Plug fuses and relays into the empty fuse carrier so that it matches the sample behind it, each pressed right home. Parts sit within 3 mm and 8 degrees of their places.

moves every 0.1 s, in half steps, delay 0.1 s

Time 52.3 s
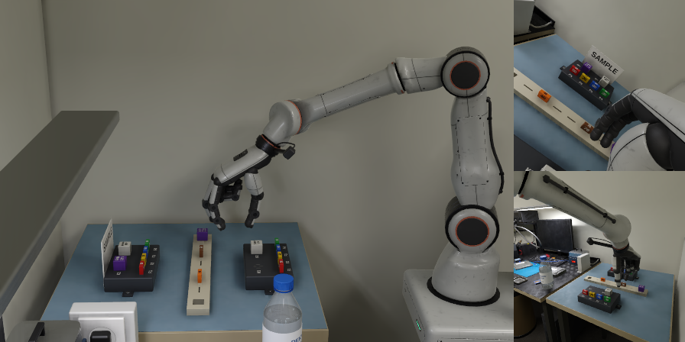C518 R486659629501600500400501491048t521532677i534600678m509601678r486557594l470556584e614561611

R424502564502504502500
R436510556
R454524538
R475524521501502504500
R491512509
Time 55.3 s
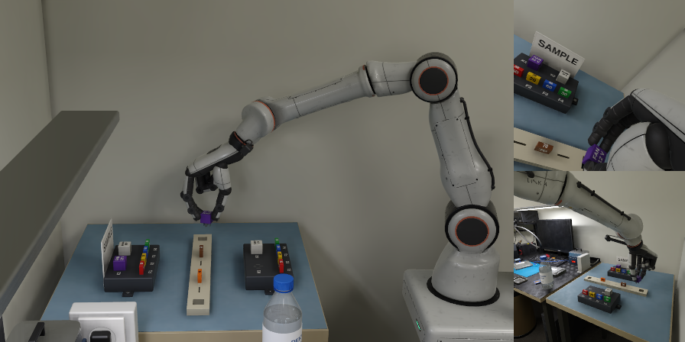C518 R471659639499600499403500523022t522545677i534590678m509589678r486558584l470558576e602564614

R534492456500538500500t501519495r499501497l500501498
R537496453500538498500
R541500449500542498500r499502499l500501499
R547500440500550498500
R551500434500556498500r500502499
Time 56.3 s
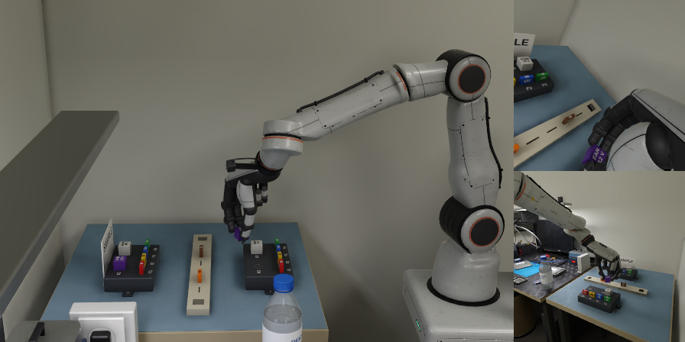C518 R494657609497600500459499591022t522545677i534589678m509588678r486561580l469560572e611562603

R542526443499548496500
R526536469499530496500
R512536489499514496500
R504520499
hold
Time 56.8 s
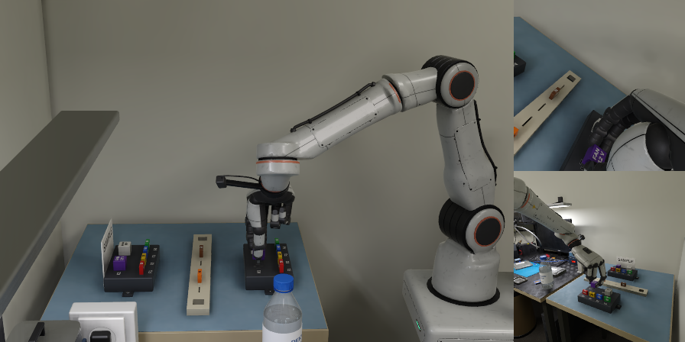C518 R503664597498600501494499600022t522545677i534589678m509588678r486561580l469560572e603564598

R504500501
Rt500519494
R502500500498498500500
R500504500498492500500
R498510500500488500500
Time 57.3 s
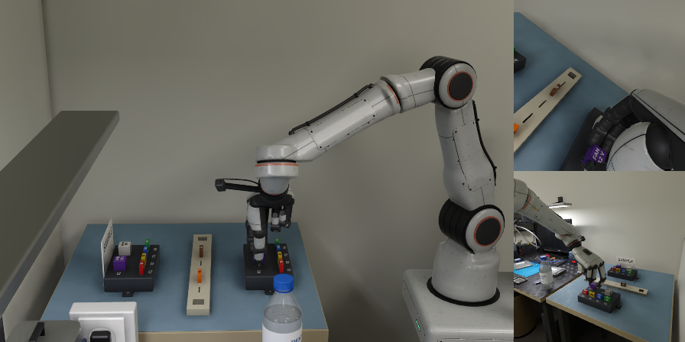C518 R503665596499600500494500600022t522545677i534589678m509589678r486561580l469560572e603564598

R500514500
R502512500
R502508500
hold
hold
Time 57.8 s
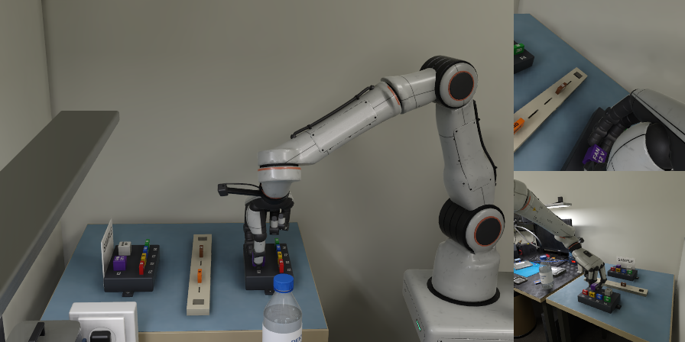C518 R503667596499600500488500599022t522545677i534589677m509588678r486561580l469560572e603564598

R502518500t501523492i498490497m500488495
R502528500t502534487i497484495m499482492
R504536499t502537486i497483495m499481492
R504542499t504537486m499482493
R504534499
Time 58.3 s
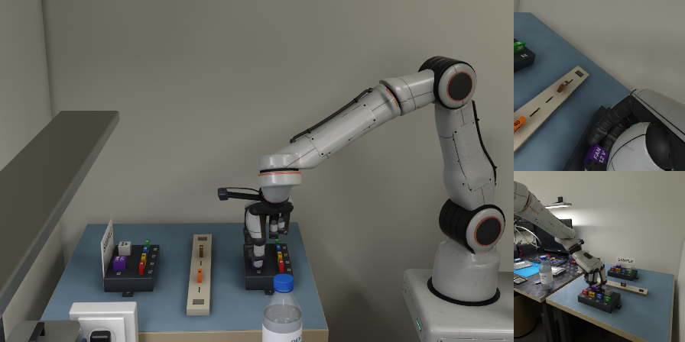C518 R503669596498600500488499599021t521546676i533589677m508588677r486561580l469560572e602564597

R504532499
R504516501
R504500501
R504498501
hold
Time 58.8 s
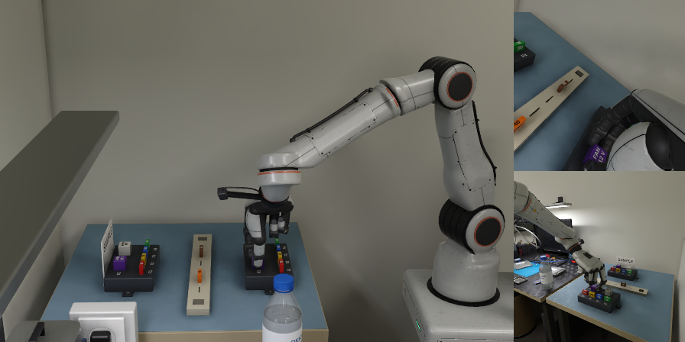C518 R503669596499600500488500599021t522546676i534590678m508588678r486561580l469560572e602564597

hold
R504498503
R504496503
hold
R504496501
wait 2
Rt501519494i499491497m500490496
Rt499500500i500499500m500499500
Rt500499500i500501500m500501500
Rt500499500i500502500m500501500
Rt500499500i499502500m500502500
Rt500498500i499502500m500502500
Rt499490499i500508499m500508499r500499502l501497503
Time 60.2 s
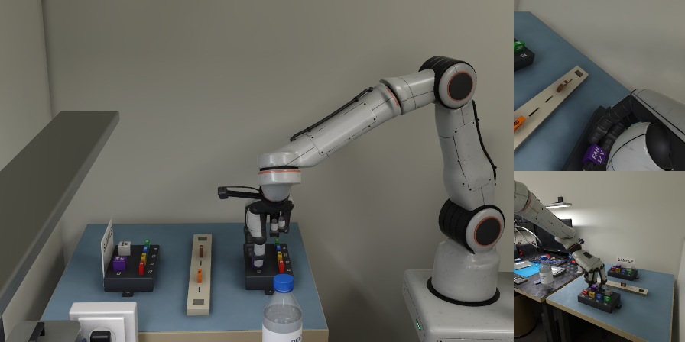C518 R503669596499600500488500599027t522543677i534593678m509591678r486561580l469560572e603564598

Rt499486500i500512500m500513500r500497509l500498504
Rt499483500i500516500m500516500l501497508
Ri500510500r500499504l500499505
Ri500504500r500500503l501500503
Rr500500503l501500502
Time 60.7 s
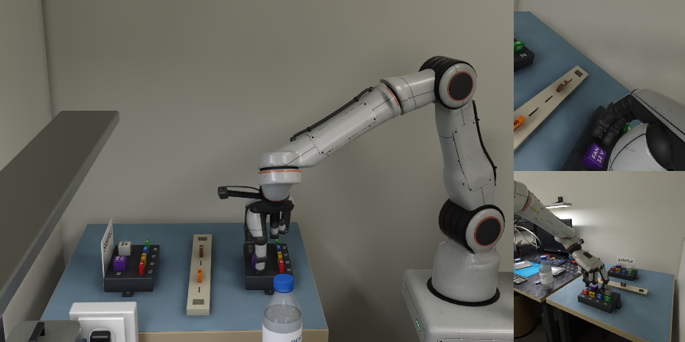C518 R503668596499600500489500599063t521525677i534610678m509608678r486558588l469556580e603564598

Rl501500502
Rm500502500r500500503l500500502
Rr500500503l500500502
Rl500500502
hold
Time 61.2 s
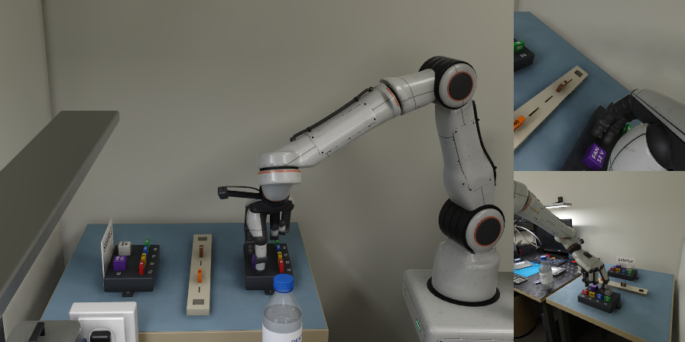C518 R503668596499600500489500599064t521524677i533610678m509609678r486558593l469556584e603564598

R502498502m501502500l501499501
R502486502
R502466502
R508442499499500510500
R521420493500500528500m499499500
R543416482500500542500
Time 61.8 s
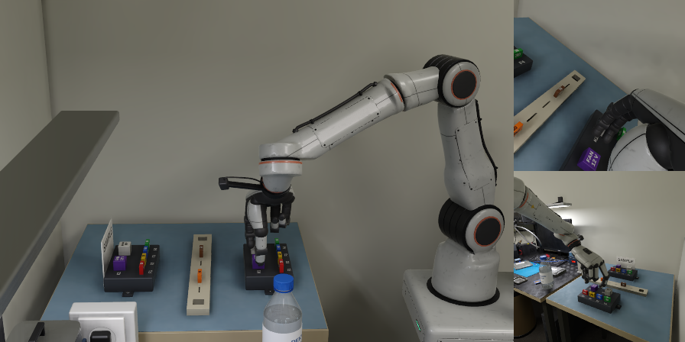C518 R503664596498600500489500599065t521523677i533610678m510611678r486558594l470555585e607563599

R563432470500500546500
R576448460499500548500
R583458455499500552500
R587466454499500552500
R583472455498500546500
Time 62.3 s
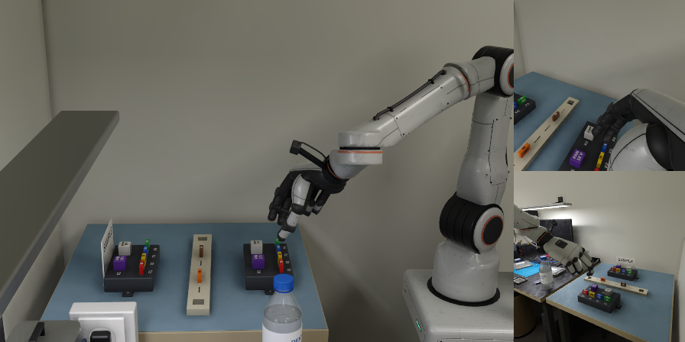C518 R516644588457590500489495599065t521524677i533610678m509610678r486558594l470555585e637560613

R568478461497500538500
R538488477497500522500
hold
hold
hold
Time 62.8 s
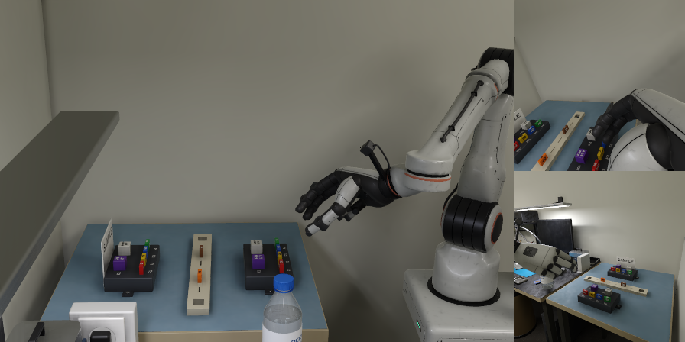C518 R531637579428570499492492599065t521523677i533609678m509610678r486558594l470555585e642562625

hold
hold
hold
hold
hold
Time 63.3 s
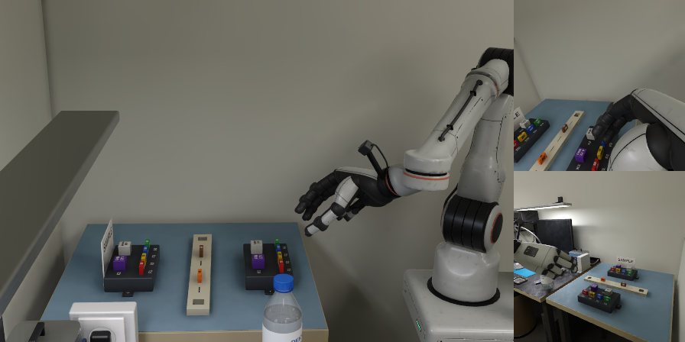C518 R531637579429571499492493599065t521523677i533609678m509610678r486558594l470555585e642562624

hold
hold
hold
hold
hold
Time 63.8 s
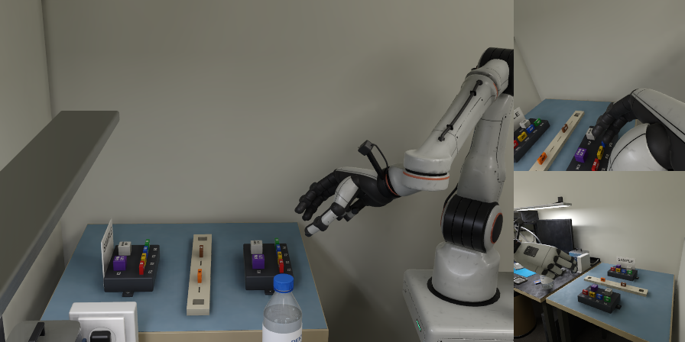C518 R531637579429571499492493599065t521523677i533609678m509610678r486558594l470555585e642562624

done
